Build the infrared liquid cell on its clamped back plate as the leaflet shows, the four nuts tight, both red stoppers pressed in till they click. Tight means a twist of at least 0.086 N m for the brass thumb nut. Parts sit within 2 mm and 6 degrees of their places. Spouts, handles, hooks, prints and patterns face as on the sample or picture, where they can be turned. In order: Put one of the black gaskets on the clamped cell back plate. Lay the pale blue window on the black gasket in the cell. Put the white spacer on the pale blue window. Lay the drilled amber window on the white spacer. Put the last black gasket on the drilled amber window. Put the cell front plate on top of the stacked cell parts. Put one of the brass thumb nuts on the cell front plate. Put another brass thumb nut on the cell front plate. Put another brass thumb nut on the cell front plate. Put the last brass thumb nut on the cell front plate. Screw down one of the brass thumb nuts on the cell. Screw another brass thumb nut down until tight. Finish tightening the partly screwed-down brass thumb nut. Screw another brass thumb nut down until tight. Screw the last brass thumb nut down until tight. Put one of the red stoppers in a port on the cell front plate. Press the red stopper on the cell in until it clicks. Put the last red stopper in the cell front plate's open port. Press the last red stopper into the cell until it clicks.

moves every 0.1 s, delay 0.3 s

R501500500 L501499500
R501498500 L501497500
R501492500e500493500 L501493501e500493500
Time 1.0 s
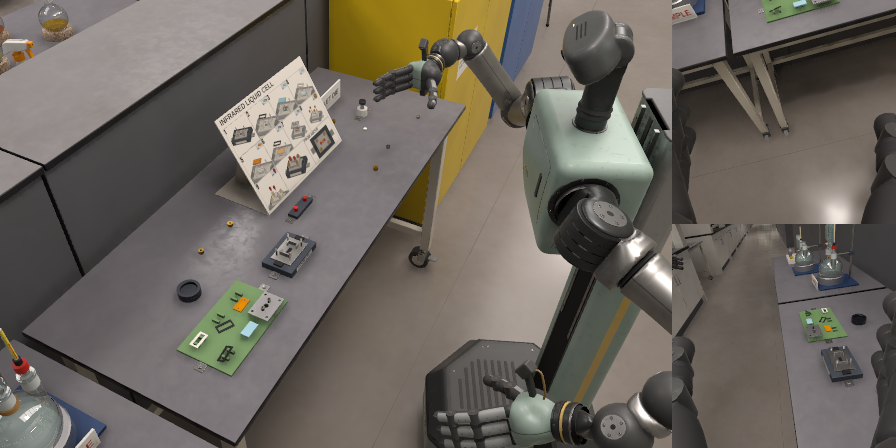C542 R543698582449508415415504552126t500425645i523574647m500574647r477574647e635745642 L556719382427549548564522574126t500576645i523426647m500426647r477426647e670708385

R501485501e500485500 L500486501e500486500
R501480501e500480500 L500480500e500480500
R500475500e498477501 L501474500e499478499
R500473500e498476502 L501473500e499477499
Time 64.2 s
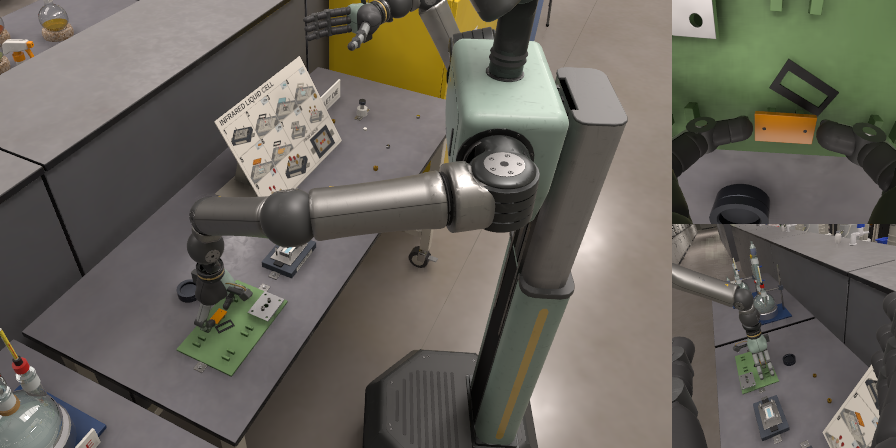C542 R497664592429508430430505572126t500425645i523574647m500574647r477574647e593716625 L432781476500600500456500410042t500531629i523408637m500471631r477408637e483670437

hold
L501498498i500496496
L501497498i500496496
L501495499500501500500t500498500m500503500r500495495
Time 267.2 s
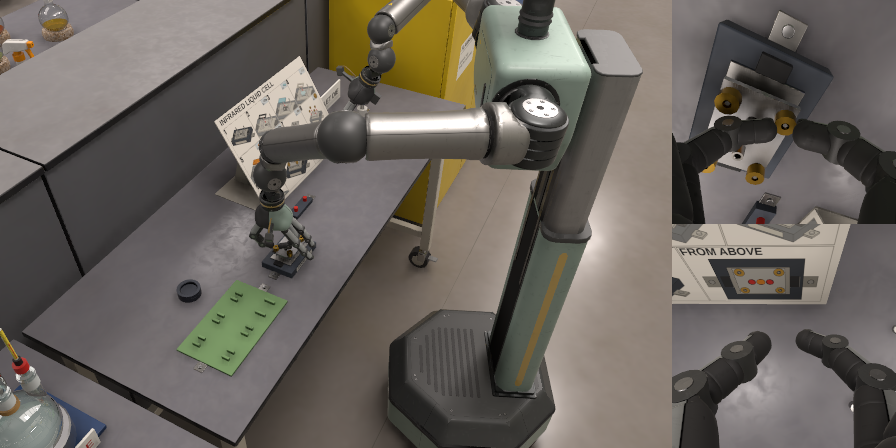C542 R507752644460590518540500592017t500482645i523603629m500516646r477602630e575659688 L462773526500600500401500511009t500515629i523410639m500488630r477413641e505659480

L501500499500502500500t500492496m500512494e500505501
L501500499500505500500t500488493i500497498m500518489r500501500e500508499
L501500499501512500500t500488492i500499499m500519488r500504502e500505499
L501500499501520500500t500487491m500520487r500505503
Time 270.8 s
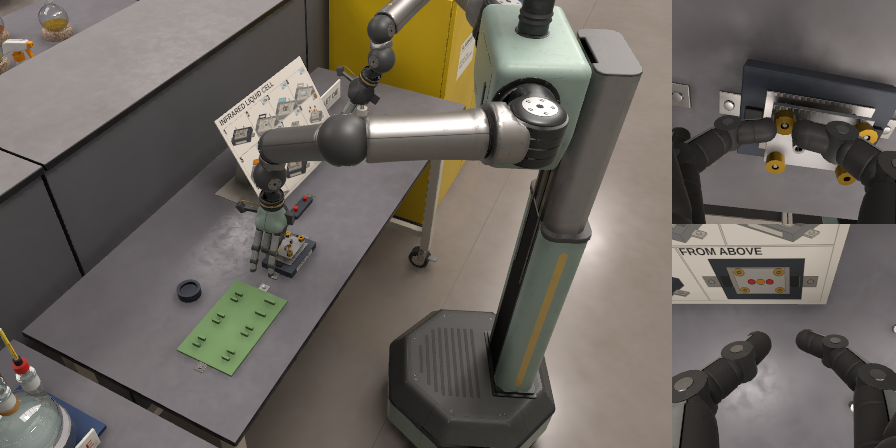C542 R507752644460590518540500592017t500482645i523603629m500516646r477602630e575658688 L462773525500600500535500594009t500514629i523417643m500488631r477422645e505660480

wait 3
L501500500500499500500t500488492m500519489
L501499500500497500500t500495497m500508496
L501498500501497500500t500501500m500501500
L501497500501497500500m500499500
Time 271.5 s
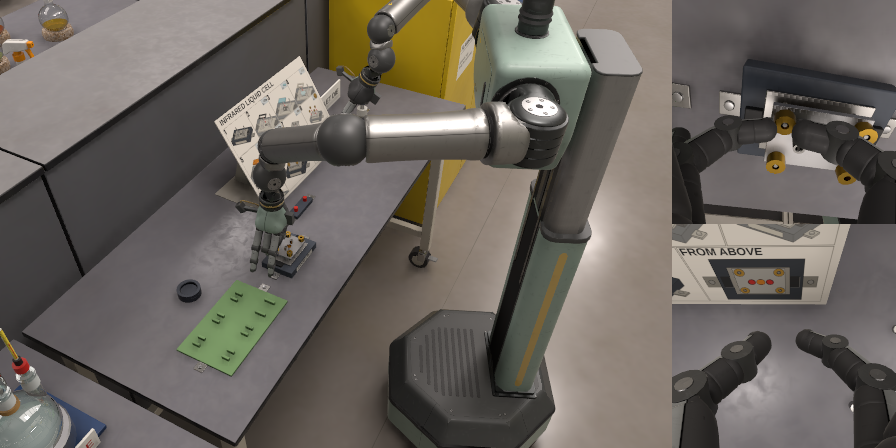C542 R507752644460590518540500592017t500482645i523603629m500516646r477602630e575658688 L462773525500600500534500594009t500514629i523417643m500488631r477422645e505660480

L501493500500495500500t500501500
L502490499500489500500t500502500m500499500
L503491499500476500500t500503500i500495497m500497500r500494497
L503493499500463500500t500503500i500489493m500496500r500486492
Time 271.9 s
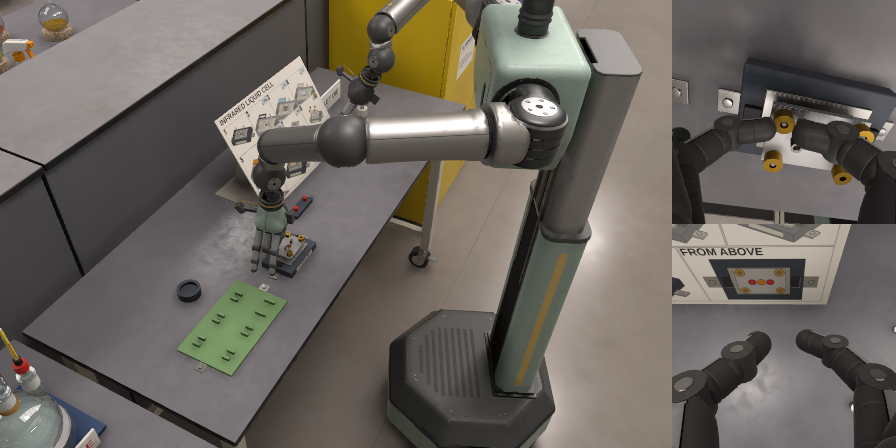C542 R507752644460590518540500592017t500482645i523603629m500516646r477602630e575658688 L462772526500600501530499595010t500515629i523417643m500487631r477422645e505660479

L504494500500453500500i500485490r500486492
L506494501500447499500i500486490r500487492
L507495502500444499500m500500499r500489492
L508497503500443500500i500495495r500490493
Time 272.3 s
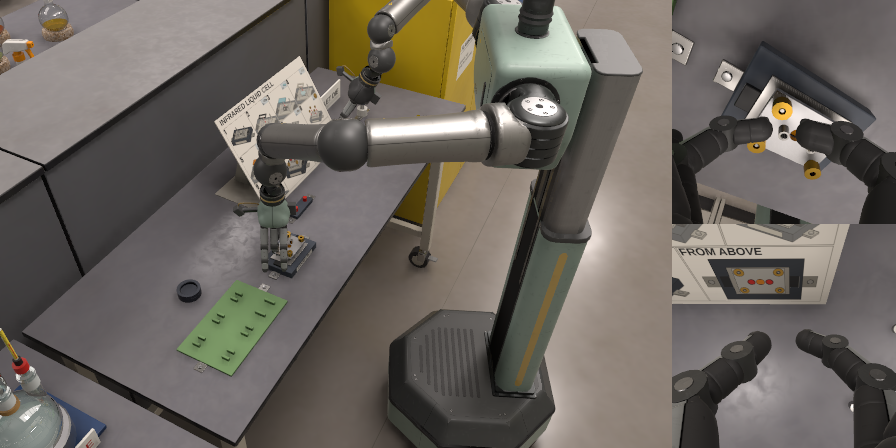C542 R507752644460590518540500592017t500482645i523603629m500516646r477602630e575658688 L463768526500600501479499598016t500518629i523408638m500484631r477412640e506662476

L508498503500443500500i500497497r500492494
L507498502500444499500i500497497e500506501
L507498502500444499500e500500502
L507497503500444500500e499499502
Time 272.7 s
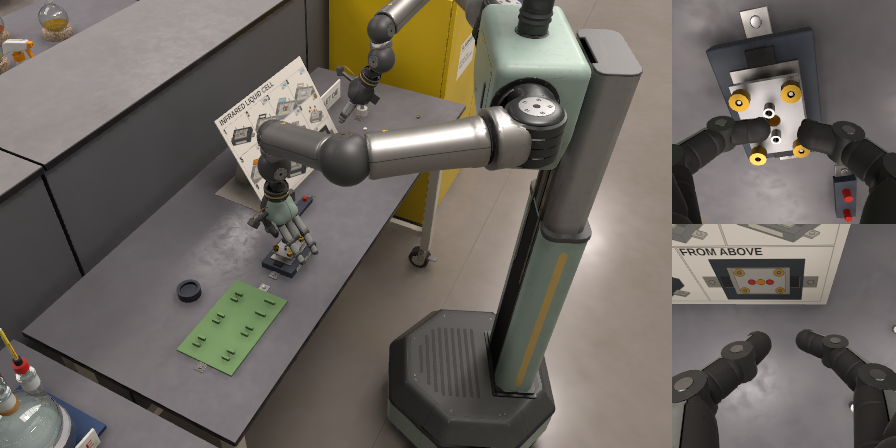C542 R507752644460590518540500592017t500482645i523603629m500516646r477602630e575658688 L466767528499600501413499549017t500518629i523401632m500484630r477399631e506667472

L508499503500444500500e500500501
L507499502500445500500i500496496e499499503
L507499502500445499500e499498504
L508499503500444499500e499502504
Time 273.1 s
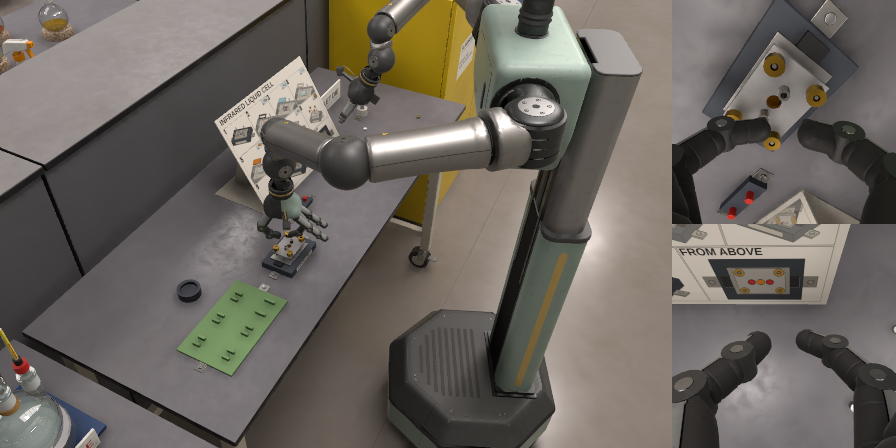C542 R507752644460590518540500592017t500482645i523603629m500516646r477602630e575658688 L468766529500600501403500478017t500518629i523400632m500484630r477397629e507667472

L508499503500444500500e501508499
L507500502500443500500e501507499
L507500502500443499500e500504502
L507499503500444499500e500501503
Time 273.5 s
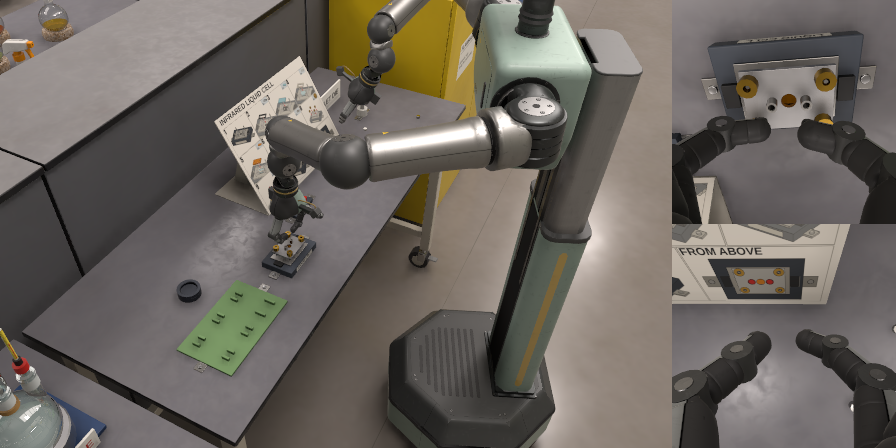C542 R507752644460590518540500592017t500482645i523603629m500516646r477602630e575658688 L471766531500600500450500413017t500518629i523400632m500484630r477397629e506667472

L508500503500444500500e500503502
L508501503500445500500e499502503
L508501502500445500500e500502501
L507501502500445500500e500500502
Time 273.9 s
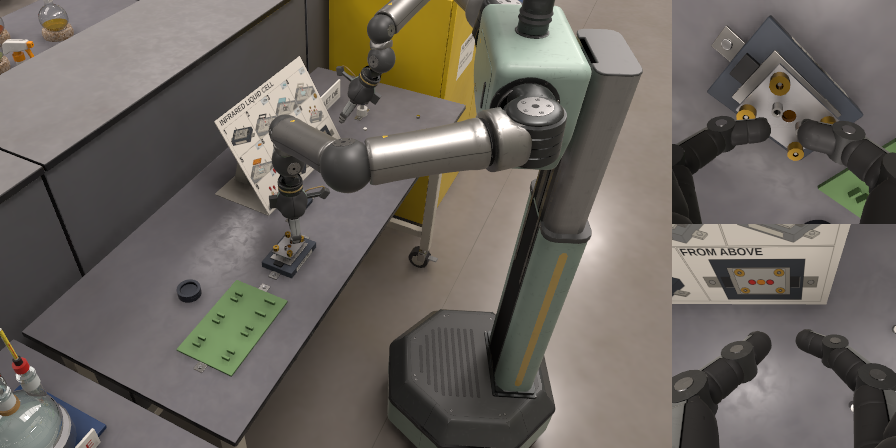C542 R507752644460590518540500592017t500482645i523603629m500516646r477602630e575658688 L473766532500600500533500406017t500518629i523400632m500484630r477397629e507669472

L507502502500450500500e500503503
L506504502500457499500e501507502
L504505501500469499500
L502504500500481500500
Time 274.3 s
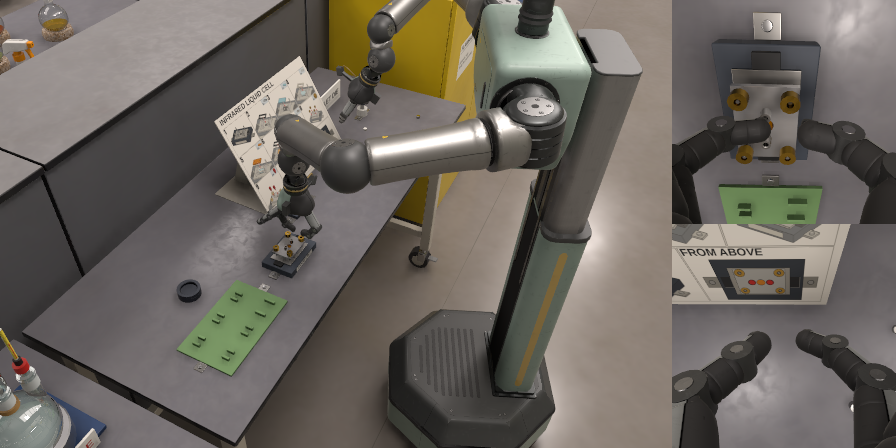C542 R507752644460590518540500592017t500482645i523603629m500516646r477602630e575658688 L477767534500600500594500467017t500518629i523400632m500484630r477397629e507669472

L502502500500490501500
hold
hold
hold
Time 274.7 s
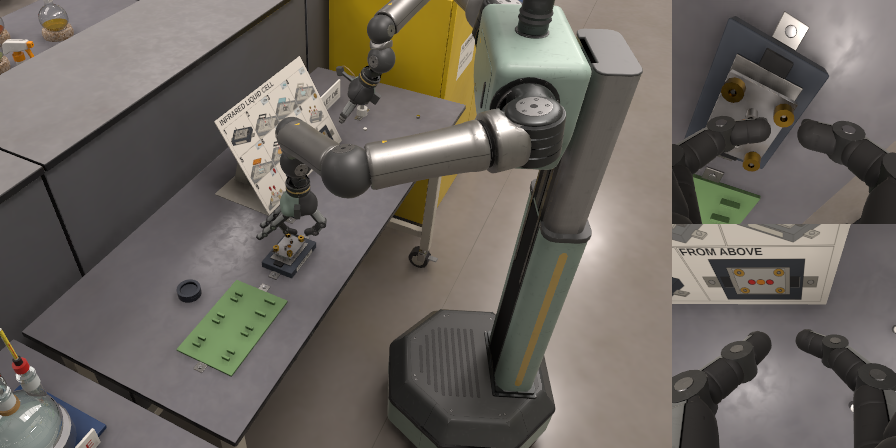C542 R507752644460590518540500592017t500482645i523603629m500516646r477602630e575658688 L477769534500600500600500499017t500518629i523400632m500484630r477397629e507672473

L501502498
L501505498
L501506498
L501505498t500498500i500497497m500501500
L501503498500501499500t500495500m500505500
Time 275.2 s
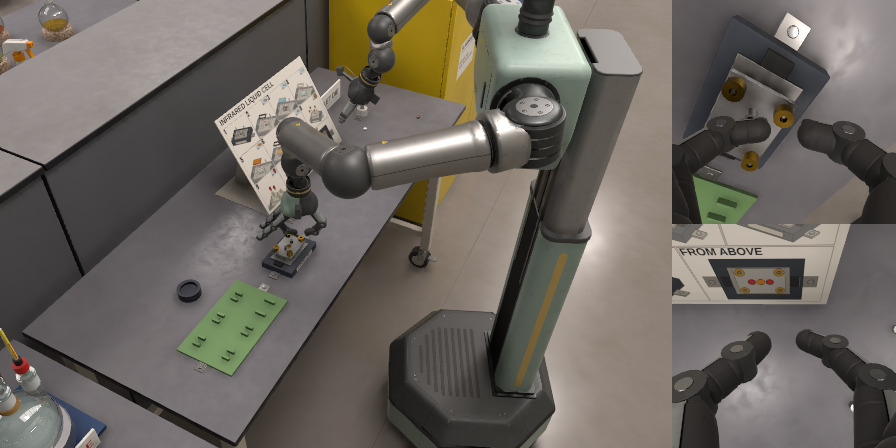C542 R507752644460590518540500592017t500482645i523603629m500516646r477602630e575658688 L477770534500600500600500500017t500518629i523400632m500484630r477397629e507673472

L501501499500502499500
L501500500500502500500t500496500i500497497m500505500
L502500499501507501500t500496500m500500501
L502500499501527500500t500500499i500497498m500503499
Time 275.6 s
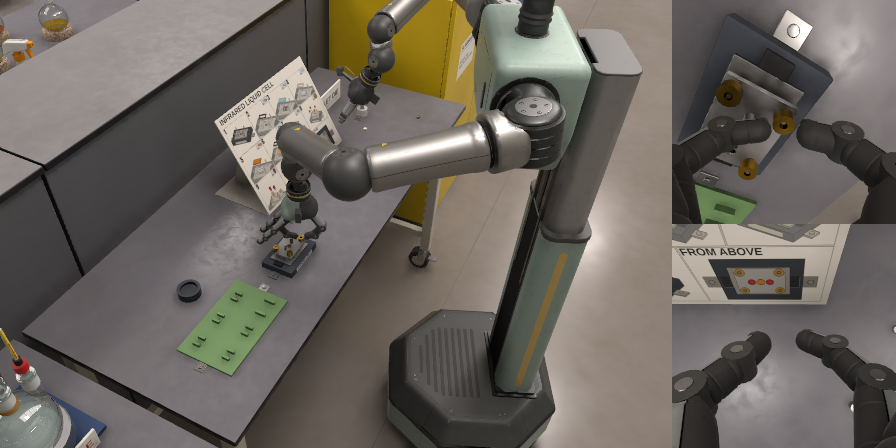C542 R507752644460590518540500592017t500482645i523603629m500516646r477602630e575658688 L477772534500600500600500499014t500517629i523400632m500485630r477397629e507674473

L501500499500547500500t500499498i500501500m500505497r500504503e497488507
L501500500500557501500i500502502r500506505
L501500499501559501500t500499499i500506504m500505498r500506505
L502499499501559500500t500498499i500506505m500504499r500506505e497486507
